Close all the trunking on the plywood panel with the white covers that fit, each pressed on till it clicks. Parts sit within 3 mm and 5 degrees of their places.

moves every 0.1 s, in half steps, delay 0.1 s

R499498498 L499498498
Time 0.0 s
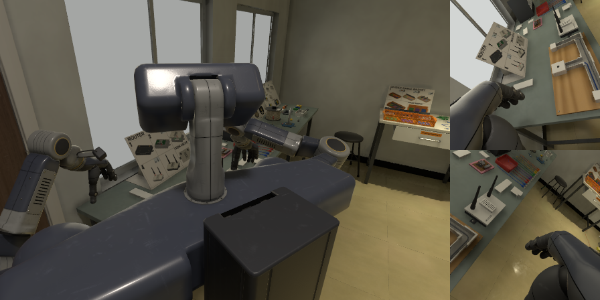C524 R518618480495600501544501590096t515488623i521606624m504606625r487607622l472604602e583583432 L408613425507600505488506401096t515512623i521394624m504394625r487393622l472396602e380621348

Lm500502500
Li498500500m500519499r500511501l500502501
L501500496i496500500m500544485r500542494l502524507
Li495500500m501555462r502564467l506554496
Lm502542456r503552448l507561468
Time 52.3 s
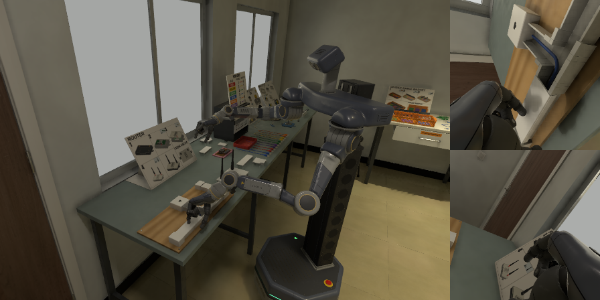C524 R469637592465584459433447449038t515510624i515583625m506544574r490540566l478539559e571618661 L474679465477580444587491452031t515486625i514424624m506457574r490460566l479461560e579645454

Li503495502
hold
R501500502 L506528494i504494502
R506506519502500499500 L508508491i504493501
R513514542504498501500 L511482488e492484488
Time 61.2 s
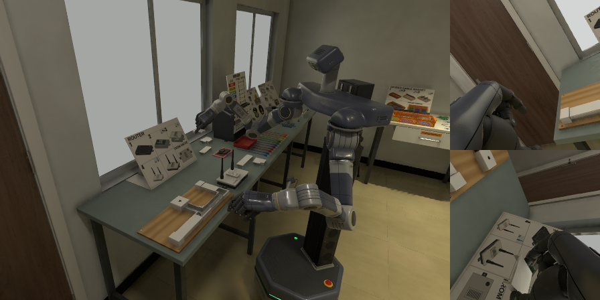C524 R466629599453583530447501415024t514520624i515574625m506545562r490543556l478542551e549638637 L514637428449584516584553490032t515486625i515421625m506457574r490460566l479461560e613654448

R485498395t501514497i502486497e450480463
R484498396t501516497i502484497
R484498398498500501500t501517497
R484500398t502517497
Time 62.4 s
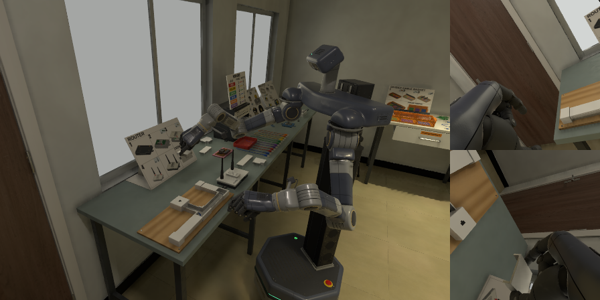C524 R455631530455584531446501416023t515521624i515574625m506545562r490543556l478542551e522624600 L515637428449584516584553490032t515486625i515421625m506457574r490460566l479461560e613654449

R511552415498500501500t503532490i505469490
R517564423t502531490i505470491
R525574433t502529491i504471491
R530580444i503472491
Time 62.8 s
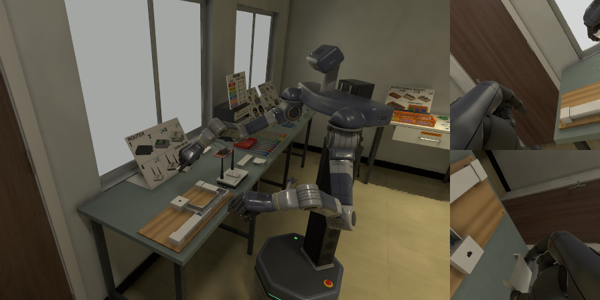C524 R458644511455584530446501416023t514522624i515574625m506545562r490543556l478542551e522625587 L515637428449584517584553491032t515486625i515421625m506457574r490460566l479461560e613654449

R531586452t503525493i504475493e519528473
R530588457t502516496i503483497e517524476
R526584464t501512498i501488498
R521576472i501488498
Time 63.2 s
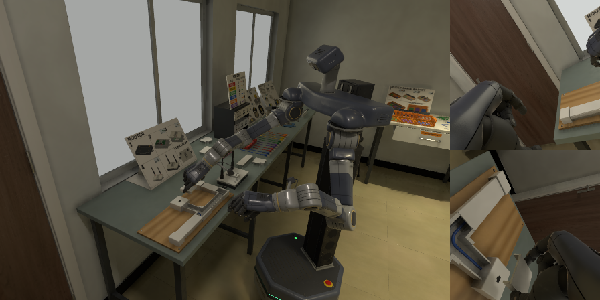C524 R464663500455584530446501416024t514521624i515574625m506545562r490543556l478542551e526631580 L515637428449584517584553490032t515486625i515421625m506457574r490460566l479461560e613654449

R512562484t501511498
R507546496t501512498
R503524501t501513498
Rt501514497i502486497
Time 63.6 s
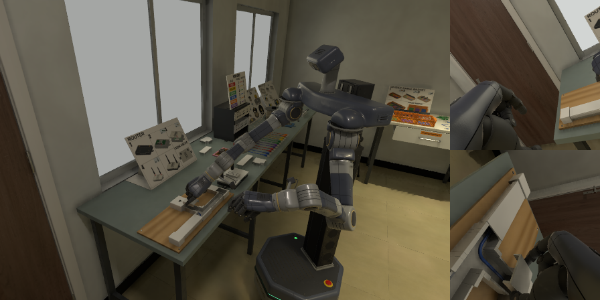C524 R466676497455584530446501416024t514520624i515574625m506545562r490543556l478542551e530636577 L515637428449584517584553490032t515486625i515421625m506457574r490460566l479461560e613654449

hold
R501496504499500498500
Rt501515497
Rt501516496i502485497
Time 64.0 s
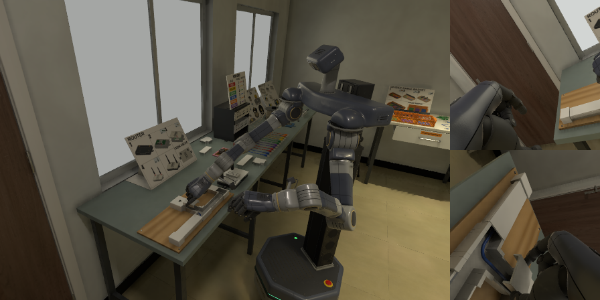C524 R466676497455584530446501416024t514520624i515574625m506545562r490543556l478542551e530636577 L515637428449584517584553490032t515486625i515421625m506457574r490460566l479461560e613654449

Rt501517496i502484497
hold
Ri501483497
hold
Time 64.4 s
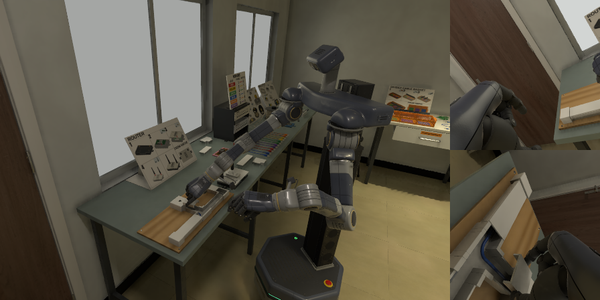C524 R466676497455584530446501416024t514521624i515574625m506545562r490543556l478542551e530636577 L515637428449584517584553490032t515486625i515421625m506457574r490460566l479461560e613654449

hold
R503498503499500503500t502516497
R503498503497502503500i502484497
R503504503499502503500t501515497i502485497
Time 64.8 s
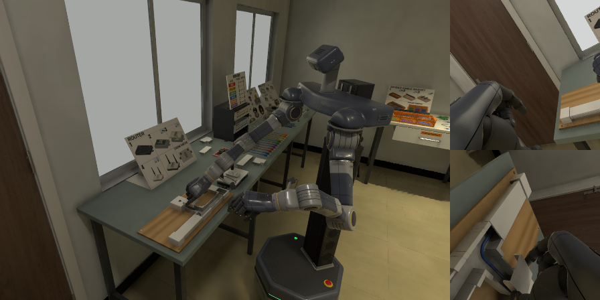C524 R466676497454584529446500416024t514521624i514574626m506545562r490543556l478542551e530636577 L515637428449584517584553490032t515486625i515421625m506457574r490460566l479461560e613654449

R503510503
R503514501t501514497i502486497
R501512502
R497508505
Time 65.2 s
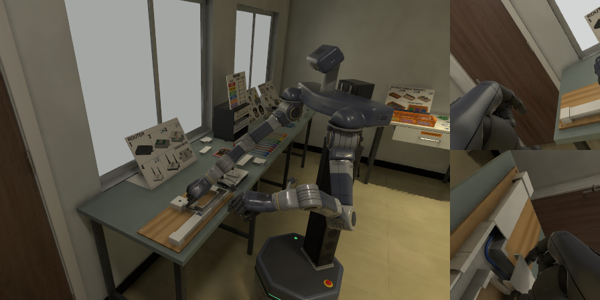C524 R466678497454584529445500416024t515521624i515574625m506545562r490543556l478542551e531637578 L515637428449584517584553490032t515486625i515421625m506457574r490460566l479461560e613654449

R496504506
R497504505t501516497i502485497
R499504504501500504500
R501510502502500506500
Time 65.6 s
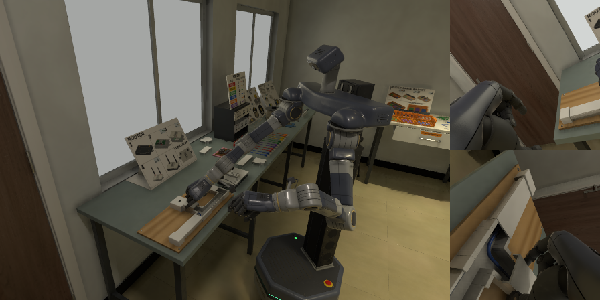C524 R466679497454584530446499416024t515520624i515574625m506545562r490543556l478542551e531638578 L515637428449584517584553490032t515486625i515421625m506457574r490460566l479461560e613654449

R503512501502500506500t501519496i502482496
R503510501504500505500t501517497i501484497
R504504501504500505500
R503500501501500504500
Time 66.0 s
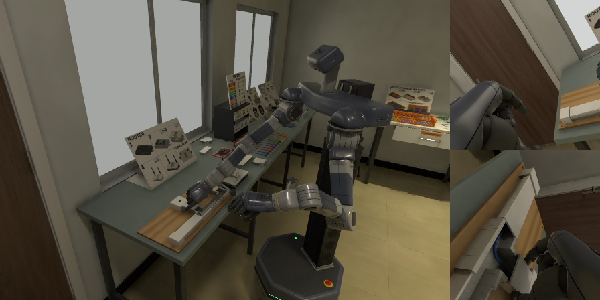C524 R466682497450581531446499416024t515521624i515574625m506545562r490543556l478542551e532639577 L515637428449584517584553490032t515486625i515421625m506457574r490460566l479461560e613654449

R503500503t501516497
hold
Rt501515497i502486497
Rt501514497
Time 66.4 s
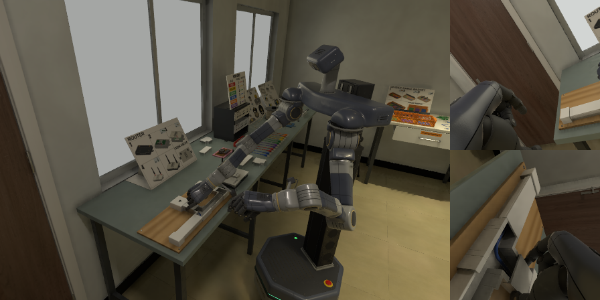C524 R466682497449580532446499416024t514521624i515574625m506545562r490543556l478542551e532639577 L515637428449584517584553490032t515486625i515421625m506457574r490460566l479461560e613654449

R501500502
R501504502t501510498i501490498
Rt500504500i500497500
Rt500499500i500501500
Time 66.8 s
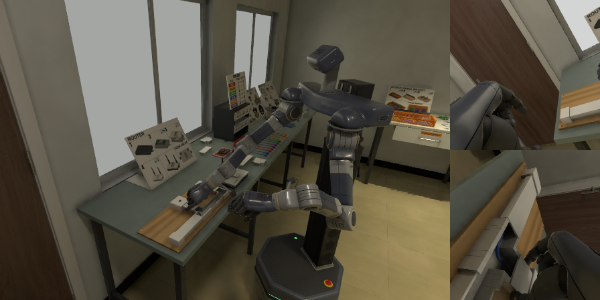C524 R466682497449580532446499416024t515520624i515575625m506545562r490543556l478542551e533639577 L515637428449584517584553490032t515486625i515421625m506457574r490460566l479461560e613654449

Rt500498500i500502500
Rt500497500i500503500
Rt500496500i500504500
Rt500496500m500500501
Ri500501500m500499505r500499502l500499501
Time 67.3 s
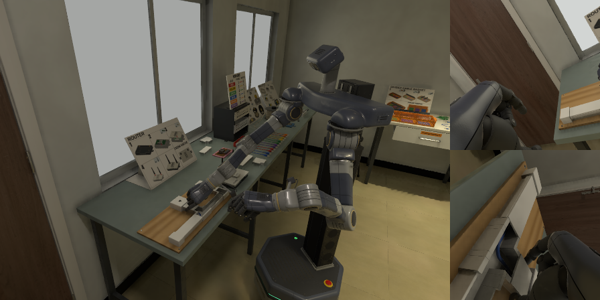C524 R466683497449580532446499416030t514517625i515578625m506545562r490543556l478542551e533639577 L515637428449584517584553490032t515486625i515421625m506457574r490460566l479461560e613654449

R503494503m500499506r500498506l501498505
R506472506505500496500m500500506r500499504l500498504
R509454514510500493500m500500506r500499506l501498506
R517472526512500492500m500500505r500499505
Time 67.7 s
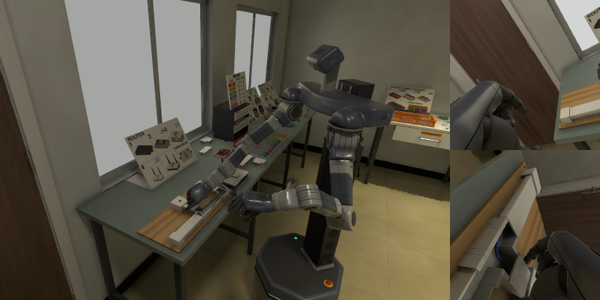C524 R466680498450580533446501416032t514514624i515579625m506544568r490541560l478540554e532638577 L515637428449584517584553490032t515486625i515421625m506457574r490460566l479461560e613654449

R524502536514500491500t501500500m500499504r500499505l501500504
R517518528r500500502l500500502e499504511
R506520511r500500501
R501522502m500500501
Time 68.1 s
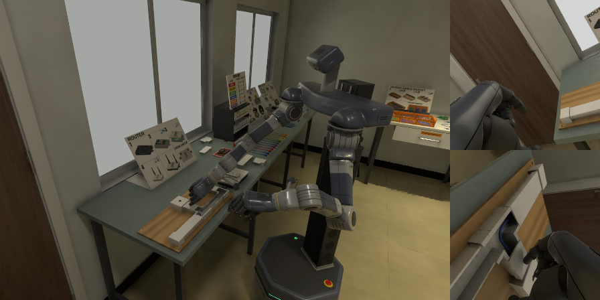C524 R470678504454580539446511416032t515514624i515579625m506543573r490540565l479539559e531638580 L515637428449584517584553490032t515486625i515421625m506457574r490460566l479461560e613654449

R501528504
R502530506i502502501
R502532508
R501532508i503503501
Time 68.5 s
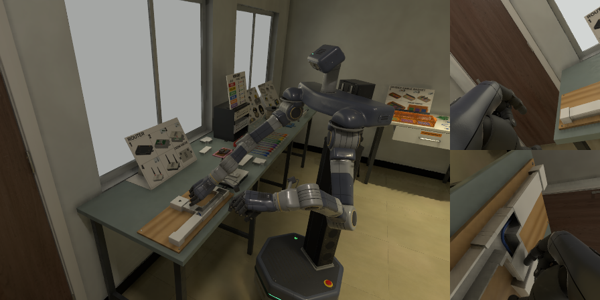C524 R470679503452579538446508416031t515514624i514577625m506543574r490540566l478539559e532639580 L515637428449584517584553490032t515486625i515421625m506457574r490460566l479461560e613654449

Ri503504501
Ri503505501
Ri504506502
R503528510t500497500i504510502
R501508510t500495500i505513502
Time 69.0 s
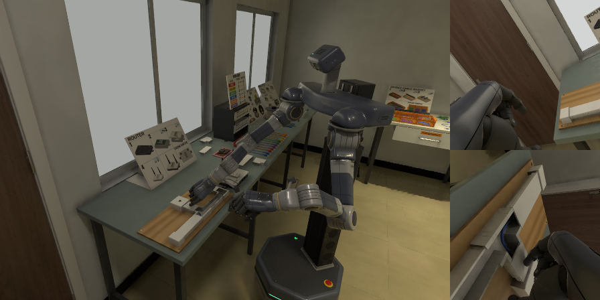C524 R470679503451579537446507416030t515514624i514576625m506543574r490540566l478539559e532639580 L515637428449584517584553490032t515486625i515421625m506457574r490460566l479461560e613654449

R497480511t500496500i505514501
R488444516i505513500
R480410523503502497500i501504499
R477396533498506494500i497496499e469456508
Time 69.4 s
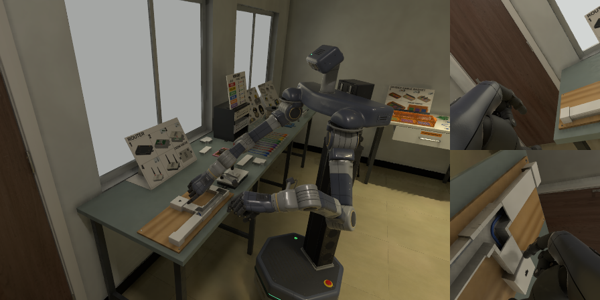C524 R468672505454580539446510416041t515510624i519590626m506543574r490540566l478539559e530637581 L514638428449584517584553490032t515486625i515421625m506457574r490460566l479461560e613654448

R472398538495510491500i496494500e469452508
R465404543492516488500i497495500e472452503
R460408546489522485500e475450500
R461412555487524485500e477452505
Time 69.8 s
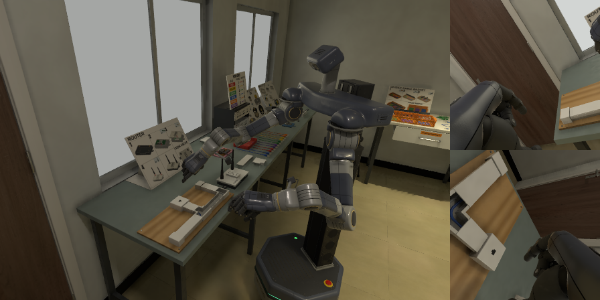C524 R462650514464585539439511421039t515510624i515584626m506543574r490540566l478539559e524628583 L515637428449584517584553491032t515486625i515421625m506457574r490460566l479461560e613654448

R466418565485524486500e480458515
R471432581484526484500e484468528
R474442590483526487500
R481456598483524487500
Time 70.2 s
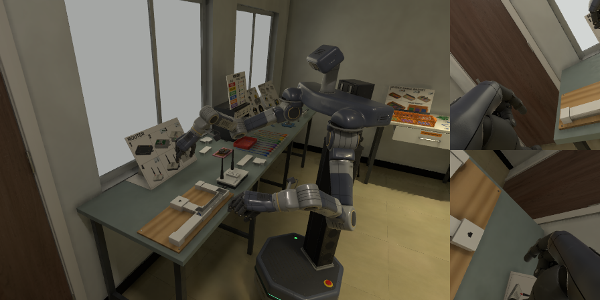C524 R455634529482592534426510433039t515510624i515584625m506543574r490540566l478539559e520619587 L515637428449584517584553491032t515486625i515421625m506457574r490460566l479461560e613654449

R487468605481524487500
R491482610482526489500
R494492611482526489500
R497496610482526491500
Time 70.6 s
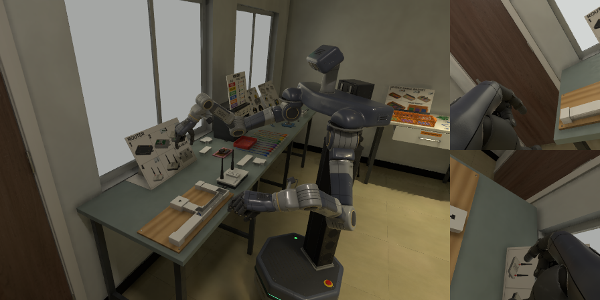C524 R452628551495597523416508447039t515510624i515584625m506543574r490540566l478539559e520619598 L515637428449584517584553490032t515486625i515421625m506457574r490460566l479461560e613654448

R500498611480526492500e517516560
R500498611480524492500
R500500611481524493500
R499500609479526494500
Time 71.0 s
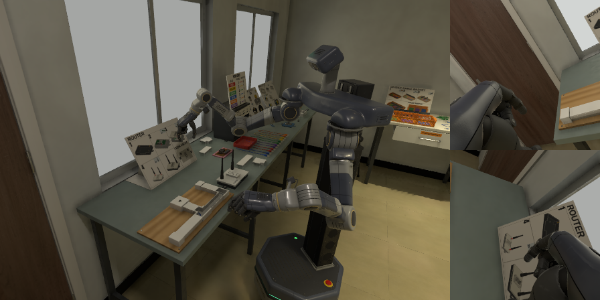C524 R452628575505600508408507462039t515510624i515584625m506543574r490540566l478539559e524624611 L515637428449584517584553490032t515486625i515421625m506457574r490460566l479461560e613654448

R500500611477526495500
R502504611478526497500
R506508609480526498500
R509514608480526498500
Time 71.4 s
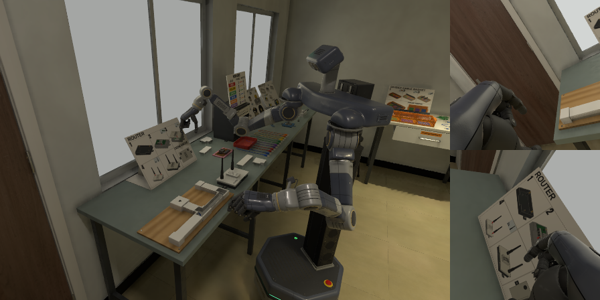C524 R452629598508599489402505480039t515510624i515584625m506543574r490540566l478539559e529627620 L514637428449584517584553490032t515486625i515421625m506457574r490460566l479461560e613654448

R513520607479526500500e536520539
R517530606480526502500
R518536603480526502500
R521544598478526503500
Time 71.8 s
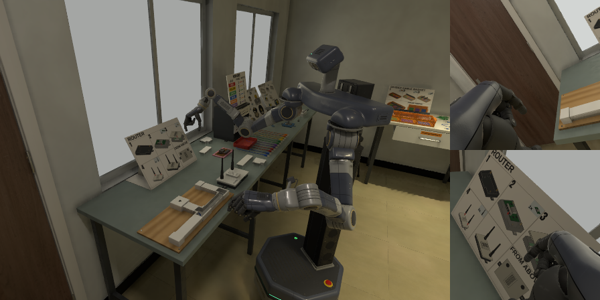C524 R455634621503596473400503500039t515510624i515584625m506543574r490540566l478539559e537632628 L515637428449584517584553490032t515486625i515421625m506457574r490460566l479461560e613654449

R524550595478526505500
R529556590481528506500
R531560585481528506500
R533562582481526506500
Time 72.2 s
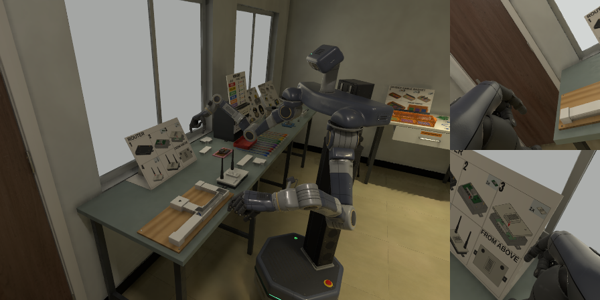C524 R460646641493590458402501520039t515510624i515584625m506543574r490540566l478539559e546640631 L514637428449584517584553490032t515486625i515421625m506457574r490460566l479461560e613654449

R533564582481524506500
R532566580485520507500
R531568576489516506500
R528566567493510504500
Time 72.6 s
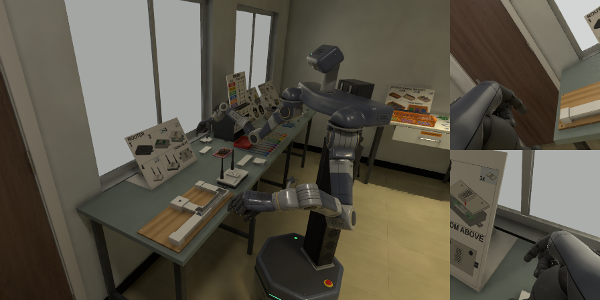C524 R466660658481583448407501536039t515510624i515584625m506543574r490540566l478539559e555647631 L514637428449584517584553490032t515486625i515421625m506457574r490460566l479461560e613654449

R521564554
R515554533500502500500
R507540517
R503522503
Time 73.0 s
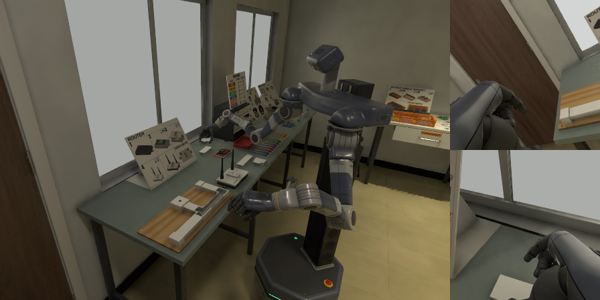C524 R469673669478582447408501539039t515510624i515584625m506543574r490540566l478539559e557647633 L514637428449584516584553490032t515486625i515421625m506457574r490460566l479461560e613654449

R502506499
hold
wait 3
R503498497
hold
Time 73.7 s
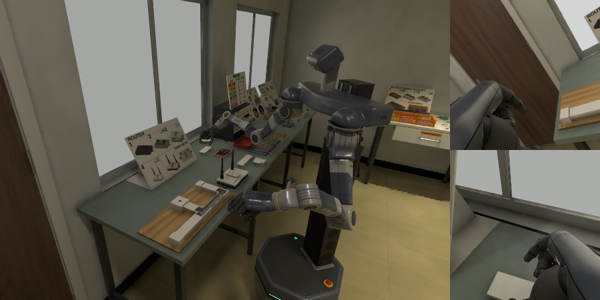C524 R470675669478582447408500539039t515510624i515584625m506543574r490540566l478539559e558648633 L514637428449584516584553490032t515486625i515421625m506457574r490460566l479461560e613654449

hold
hold
R502518499
R502538499
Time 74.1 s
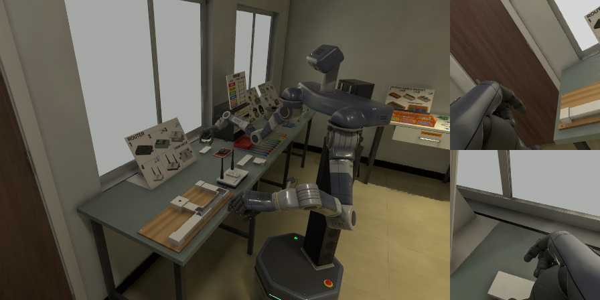C524 R470675669478582447408500539039t515510624i515584625m506543574r490540566l478539559e558648632 L514637428449584517584553490032t515486625i515421625m506457574r490460566l479461560e613654449

R502546499
R502544499
R502538499
R502528499
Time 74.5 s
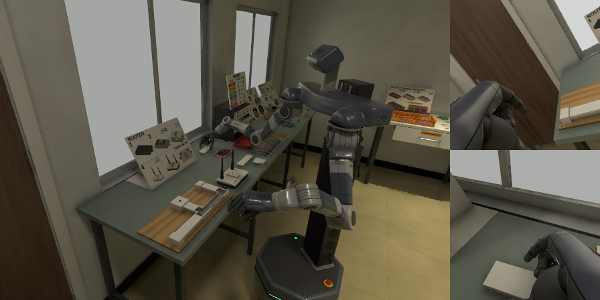C524 R470686668478582447408501539039t515510624i515584625m506543574r490540566l478539559e558649631 L514637428449584517584553490032t515486625i515421625m506457574r490460566l479461560e613654449

R502514499
hold
hold
Rt499503500i500496500
Rt499511500i500488500
